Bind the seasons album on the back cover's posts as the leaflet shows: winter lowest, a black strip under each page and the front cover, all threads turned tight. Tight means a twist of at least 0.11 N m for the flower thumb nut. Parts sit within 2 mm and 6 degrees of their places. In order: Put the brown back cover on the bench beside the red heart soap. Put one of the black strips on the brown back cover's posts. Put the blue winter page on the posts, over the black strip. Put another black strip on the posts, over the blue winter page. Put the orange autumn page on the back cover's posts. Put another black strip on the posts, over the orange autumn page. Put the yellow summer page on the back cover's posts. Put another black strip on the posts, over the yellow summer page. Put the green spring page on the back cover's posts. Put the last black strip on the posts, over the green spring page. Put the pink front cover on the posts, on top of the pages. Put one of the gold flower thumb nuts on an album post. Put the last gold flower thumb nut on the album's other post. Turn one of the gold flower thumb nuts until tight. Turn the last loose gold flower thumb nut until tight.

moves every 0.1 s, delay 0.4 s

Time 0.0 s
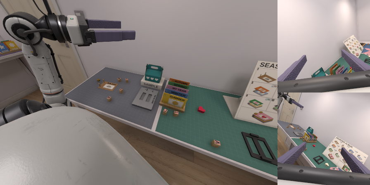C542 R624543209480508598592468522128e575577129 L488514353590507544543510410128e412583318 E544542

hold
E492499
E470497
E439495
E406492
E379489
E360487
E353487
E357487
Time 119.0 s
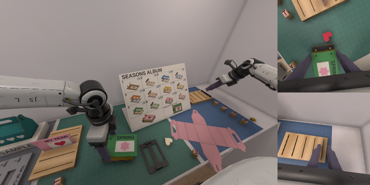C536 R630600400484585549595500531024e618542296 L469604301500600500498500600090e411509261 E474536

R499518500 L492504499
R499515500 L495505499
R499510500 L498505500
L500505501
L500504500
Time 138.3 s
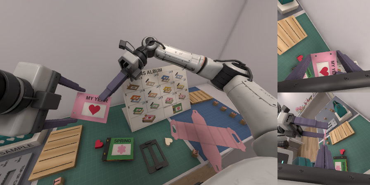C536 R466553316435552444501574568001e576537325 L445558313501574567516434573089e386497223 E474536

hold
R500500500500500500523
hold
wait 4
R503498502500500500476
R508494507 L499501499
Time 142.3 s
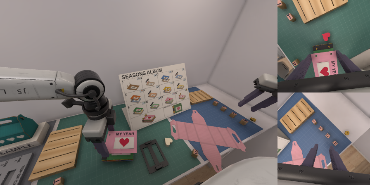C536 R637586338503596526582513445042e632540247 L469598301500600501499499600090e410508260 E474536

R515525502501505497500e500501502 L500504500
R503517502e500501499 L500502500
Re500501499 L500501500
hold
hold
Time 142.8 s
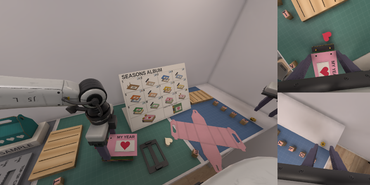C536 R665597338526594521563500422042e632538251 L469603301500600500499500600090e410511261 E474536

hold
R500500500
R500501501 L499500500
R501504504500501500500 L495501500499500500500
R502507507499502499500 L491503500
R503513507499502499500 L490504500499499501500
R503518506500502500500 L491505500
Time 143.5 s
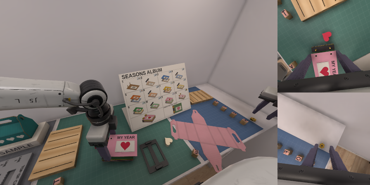C536 R666601339526594522562501422042e632538251 L469604301500600500499500600090e410511261 E474536

R502519504 L495505500
R500518501 L498505500
R499514500 L500504500
R500510500e501504499 L500503500
L500502500
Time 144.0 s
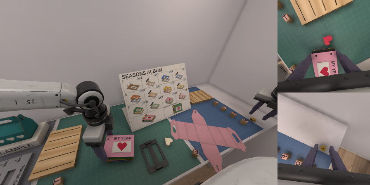C536 R668607342528594520560500420042e632539255 L465606301499600499498501600090e408512261 E474536

hold
hold
hold
R500500500500500500476 L500502500
L500503500
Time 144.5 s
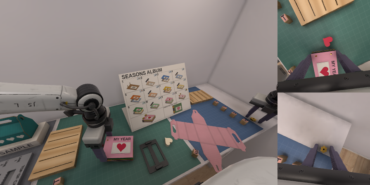C536 R668613342528594520560500420042e632540256 L464608301499600499498501600090e408513261 E474536

L500503500
L500502500500501500516
hold
hold
hold
hold
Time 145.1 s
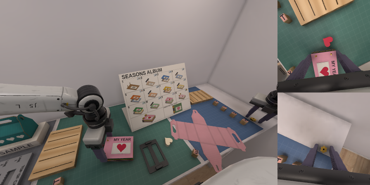C536 R668613342528594520560500420041e632540256 L464608301499600499498501600090e408513261 E474536

hold
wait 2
R500493500 L500494499
R499484500 L498486498500500500460
R493474500499498500500 L486480494501500501460
R484470501498495500500 L473480490501501502460
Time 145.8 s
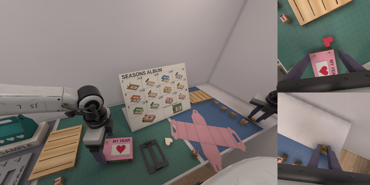C536 R668613342528594520560500420024e632540256 L464609301499600499499501600106e408514261 E474536

R464477503496489500500e500499500 L458486487500502503500
R445488505494483500500e500501504 L447494485500502505500
R436493506493480501500 L442498484500502506460
R435494505492480501500 L442498483500502506476
R435495503492480501500 L442498483500502505500
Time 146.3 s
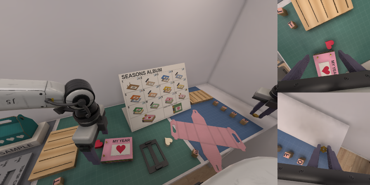C536 R664603342527594520562499422024e632538255 L458601299498600500499500600106e403509256 E474536

R435495502493481501500e497502521 L442497484500502505500
R436494500494482501500 L443497483500503506500
R436494497495483501500 L443497484501503506500e482502462
R436495493496484501500 L442497483501502506500
R437495490498485500500 L443497484500502506500e482516462
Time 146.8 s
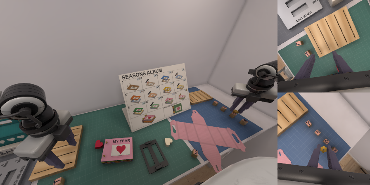C536 R631599345520597516586491449024e632538260 L428600290489599501503499600053e386508238 E474536

R438496486499486499500 L443497484500502506500e483522462
R439496484499487499500 L443498484500502506500e485526462
R439496483500487500500 L442497483500502506500e490521464
R439496482500488500500 L442497483500502506500
R439496481500488499500 L443496484501503506500
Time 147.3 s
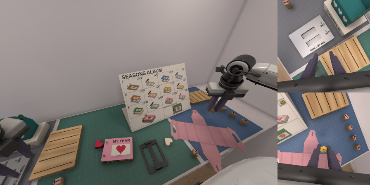C536 R596595343515598515597488479024e629538272 L396598281479598504509498600042e375512215 E474536

R439496482500488499500 L443497484501503505500e497521469
R439496482500488500500 L442498484501502505500e499518474
R439496482501488500500e457498547 L442498484500502506500e501507487
R439497482501486500500e451496545 L443496484501502506500e502509481
R438498481500485501500 L443496484501502506500
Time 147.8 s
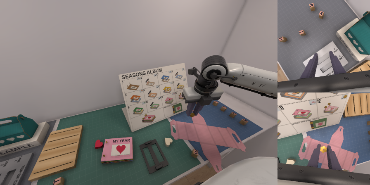C536 R563593333514597519599485503024e621539291 L365596272470595506513498599042e370524195 E474536

R439499481500484503500e448492531 L443497483501502506500
R440500482500483504500e452488524 L443496485501503506500
R442501483501482505500e454491518 L443497484501503506500
R442501483501480506500 L443497484501502506500
R442502483500479507500 L443496485501502506500
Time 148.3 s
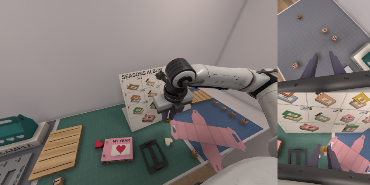C536 R529591323510597523595484527024e596538316 L333595263462592508517499598042e370531184 E474536

R442502482500478508500 L443495486501503506500e498495508
R441503482500478509500 L443496485501503506500
R443504482500478508500 L445499485501502506500
R450512484500481507500 L451509488501502505500
R459519487500484507500 L460518491501502505500
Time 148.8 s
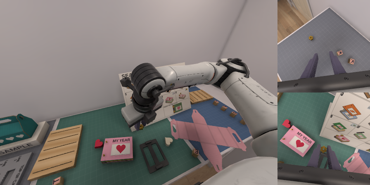C536 R497591314493597525580490559024e570534326 L302592255454588511522499598042e370533182 E474536

R475521493500490505500 L476520496
R491518498 L491518500
R499511500 L499510502
L501503502
hold
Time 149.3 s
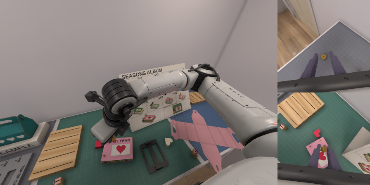C536 R469597304473594519554499584024e553540328 L274596246447583515526500597042e369533191 E474536

hold
hold
hold
R497501502 L500507501
R493503505 L501515501500499500500
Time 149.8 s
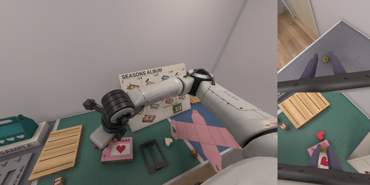C536 R466602304470594518552500586024e552544328 L272601246446583515526500596042e368535193 E474536

R490504506 L501522500500498500500
R490503505 L501524500500498500500
R493503504 L500519500
R496504502 L500512500
R498505501 L500506500
R499505500
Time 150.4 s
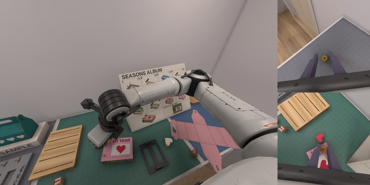C536 R463603306471594518552500586024e550544328 L272608247445583514525500597042e368536194 E474536

R499507500
R500507500 L500500501
R500502500
hold
hold
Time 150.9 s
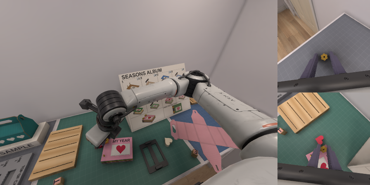C536 R461604307470594518552500586024e549545328 L272613247445583514524500597042e368538195 E474536

R501501500500500500518 L500500500500500500476
hold
hold
hold
hold
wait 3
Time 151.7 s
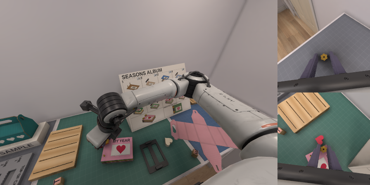C536 R462606307470594518552500586034e549546328 L272613247445583514524500597042e368538195 E474536

R499499500 L500492500
R499498500 L501483500
R500495500 L509475502498501499500
R501493500 L521471505496503498500
R501491500 L541479510493506497500
R501488500 L558490514490508495500
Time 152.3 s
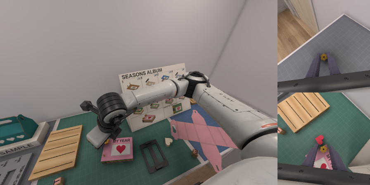C536 R461605307470594518552500586042e549546327 L272610247445583514524500597024e368538195 E474536

R502486501 L565496516489510494500
R505485501 L566497516489510493500
R509485501 L567497515488510493500
R512484501 L567497515488510493500
R514485501 L567496516488510493500e499489513
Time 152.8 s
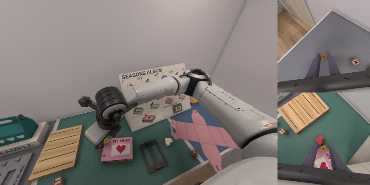C536 R462600307470594518552500586042e549544328 L292600252450586509534510594024e369534186 E474536

R514485502 L568496516488510493500e499485518
R515485502 L568496516488510493500
R515485502 L567497516488510493500
R514486502 L567497515488510493500
R514486502e513489498 L568496515489510493500
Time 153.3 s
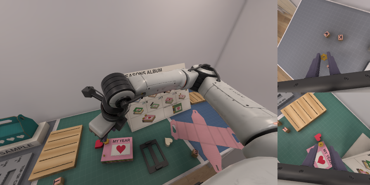C536 R468592307470594518552500586042e554539328 L328597260460592498552524582024e369532187 E474536

R515486501 L568496515490509493500
R515485501 L567496515491509494500e508485541
R515485502 L567498515494507495500e510486539
R515485502 L566498515499505496500e512488536
R515485501 L564499515503503498500e512490532
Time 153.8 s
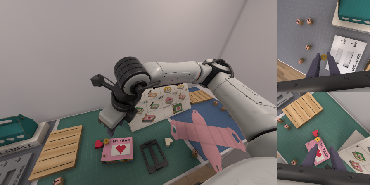C536 R476584308470594518552500586042e562535327 L364594268469594486569533564024e370524202 E474536

R515486501 L561500514507502499500e514490530
R514486502 L560501513510500501500
R514485502 L560501513513498501500
R515485502 L560501513515498502500
R515486501 L559500513516497503500
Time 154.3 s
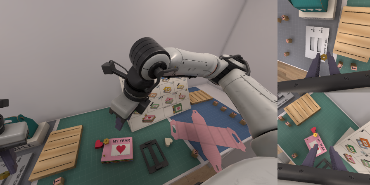C536 R484576309470594518552500586042e570531326 L399593276471595486577532555024e376517223 E474536

R513487501 L559500513517497503500
R512488501 L559500514517497502500e545486540
R510489502 L558500513517497502500
R509491501 L558500512516497503500
R507493501 L553507511515497503500
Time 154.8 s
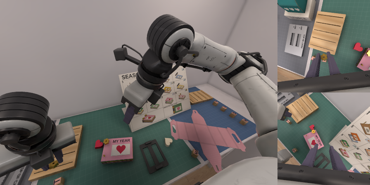C536 R492568310470594518552500586042e578528324 L431593283466593510573520565024e387511241 E474536

R505495501 L544516510513498502500
R503497500 L526520506508499500500
R502498500 L509518502
L501511500
L500504500500500500500
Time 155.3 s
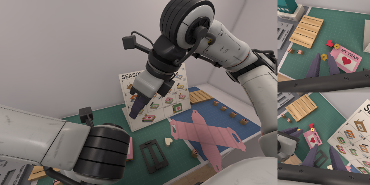C536 R497562310470594518552500586042e582527322 L462595289459584535569504572024e418506262 E474536

L500500500
hold
hold
hold
L497501503
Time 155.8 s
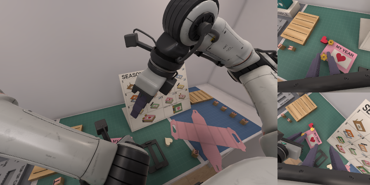C536 R498562310470594518552500586042e583526321 L466601290459583539569500573024e428510268 E474536

L494502506
L492503508
L491504508
L494504505
L497504503
L499505501
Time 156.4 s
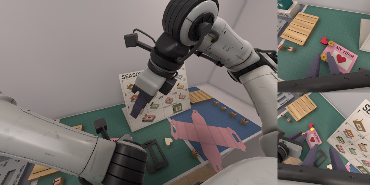C536 R498562310470594518552500586042e583526321 L465601291459583539569500573024e427510268 E474536

L500505500
L500504500
L500503501
hold
hold
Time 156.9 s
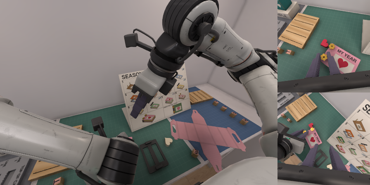C536 R498562310470594518552500586042e583526321 L462604294459583539569500573024e424511267 E474536

L500500500
hold
L500500500500500500518
hold
hold
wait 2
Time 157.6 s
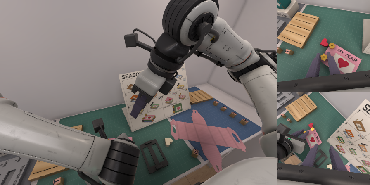C536 R498562310470594518552500586042e583526321 L462605294459583539569500573024e425512268 E474536

hold
R500502500498503499500 L500497500
R499505499495506499500 L500492500
R498509497491511498500 L500485500500499499500
R497512496487517497460 L500481499499498498500e493487492
R496517495483523496460 L500485499497495494500
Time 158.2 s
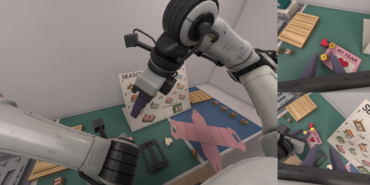C536 R498562310470594518552500586042e583526321 L462605294459583539569500573042e425512268 E474536

R495521494479527496460 L499491500495491491500
R493522492476530496500 L500495499493489488500
R492522492476532495471 L501496498493487487500
R492522492476532495500 L501497499493486486500
R492522492476532495500 L501497499492486485500
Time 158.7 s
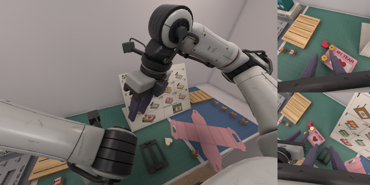C536 R496567309478597505573513568042e579528323 L462598294461585536566498575042e421508265 E474536

R491522493475532495500e508515498 L501496499492487485500
R490521493475532495500 L501495499493487486500
R490519494477531495500 L501496499493488488500
R490519494478529496500 L501498499494490490500
R490524494482524497500 L501506500496493492500
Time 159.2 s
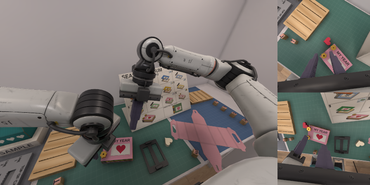C536 R492580304480594472597522506000e578536324 L463595293478596515545496589042e408512260 E474536

R490527493488517497500 L501513500497495495500
R492525492494509499500 L500514500
R495520494498503500500 L500510500500499499500
R498511497
L500501500
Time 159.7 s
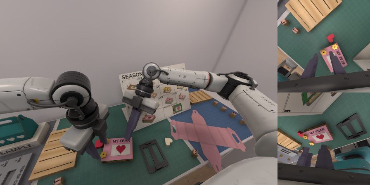C536 R486592301465579450585504447000e584546322 L463595293498600501525499597042e399518257 E474536

hold
R501500500
hold
hold
R500505500 L500501500500498500492
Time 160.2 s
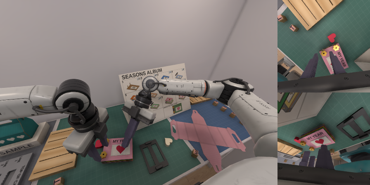C536 R484600298462576448580500440000e584550321 L463599293500600500523500597042e398521257 E474536

R500510500 L500503500500495500500
R500511500 L500505500500491500500
R500510500 L500506500500487500500
R500508500 L501507500500486500500
R500506500 L501507500500487500500
R500505500 L500508500500490500500
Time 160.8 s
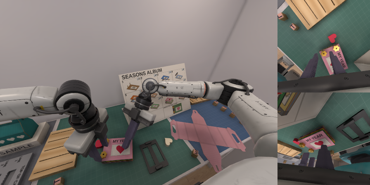C536 R484603298462576448580500441000e584551321 L463600293500600500518500598034e398521257 E474536

R500505500 L500508499500494500500
R500507500 L500509500
R500508500 L500508501
L500505501
hold
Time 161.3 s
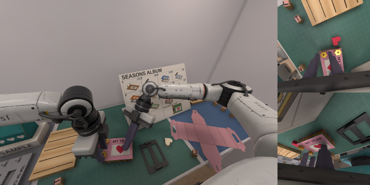C536 R484606298462576448580500441000e584553321 L463604293500600500495500600034e398522258 E474536

hold
L499500500
L499500500500500500483
hold
L500501501500504500500
L500501501500524500500
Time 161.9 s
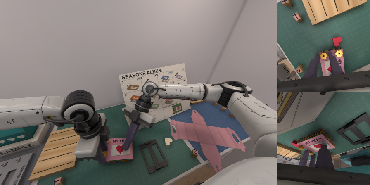C536 R484606299461576448581500441000e584553321 L464607293500600500495500600034e399524258 E474536

L500500500500545500500
L499499500500554500500
L500499500500556500500
L500499500499556500500e501502501
L500499500499556500500
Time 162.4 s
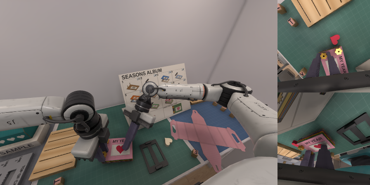C536 R484606299461576448581500441000e584553321 L464607293500600500519500598023e398524258 E474536

L500500501500557500500
L500500501500557500500
L500500501500556500500
L500500501500556499500
L500500501500557499500
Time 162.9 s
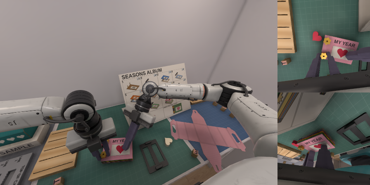C536 R484606299461576447581500441000e584553321 L463607293500600500595500532023e398527259 E474536

L500500501500557500500e500501500
L500500500500556500500
L500500500500556500500
L500500500499557500500
L500500500499557500500
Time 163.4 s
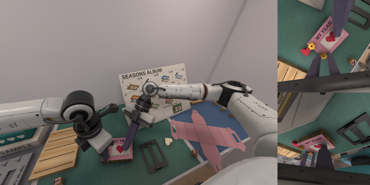C536 R484606299461576448581500441000e584553321 L463607293500600500573500432023e397530259 E474536

L500500500500556500500
L500500500499556500500
L500500500499557500500e500499500
L500500500499557500500
L500500500499556500500
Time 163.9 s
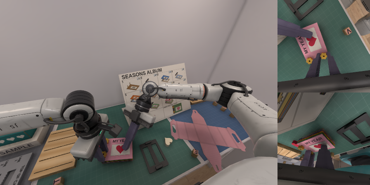C536 R484606299461576448581500441000e584553321 L463607293500600501476500403023e397532259 E474536

L500500500499556500500
L500500500500556500500
L500500500500557500500
L500500500499557500500
L500500500499552500511
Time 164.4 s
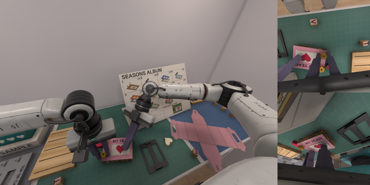C536 R484606299461576447581500441000e584553321 L463607293500600500404500473023e397533259 E474536

L500499500500533500500
L500499500500508500500
L500499500500478500500e499495499
L499500501500455500500
L499501501500445500500
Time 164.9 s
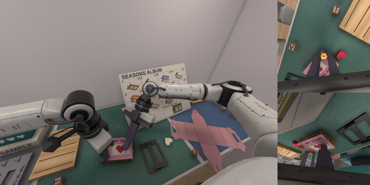C536 R484606299461576447581500441000e584553321 L463607293500600500425500566023e397535259 E474536

L500501501500444500500
L500501500500444500500
L500500500500444499500
L500500501500444499500e499496499
L500500501500443500500
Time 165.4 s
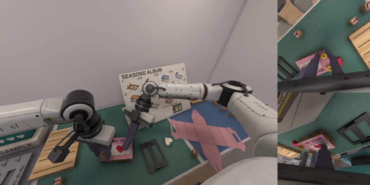C536 R484606299461576448581500441000e584553321 L463606293500600500401500510034e397534259 E474536

L500501500500443500500
L499501500500444500500
L499500501500444500500e501495500
L499500501500444500500
L500500501500444500500
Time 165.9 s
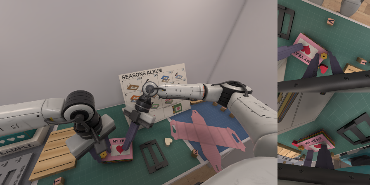C536 R484606299461576448581500441000e584553321 L464607293500600500443500418034e397533259 E474536

L500501501500444500500
L500501500500444500500
L500500500500443500500e500494499
L499500500500443500500
L499500501500444500500
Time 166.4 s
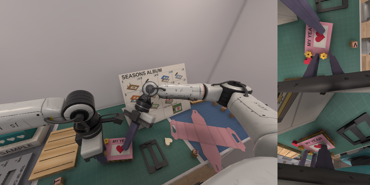C536 R484606299461576448581500441000e584553321 L463607293500600500552500415034e397531259 E474536

L500500501500444500500
L500501501500444500500
L500501501500444500500
L500501500500444500500e502492500
L500500500500444501500
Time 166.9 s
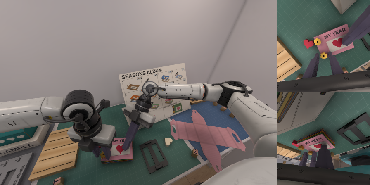C536 R484606299461576448581500441000e584553321 L463606293500600500600500494034e397528259 E474536

L500500501500444501500
L499501501500444500500
L499500501500447500500
L500500500500467500500
L500500500500489500500
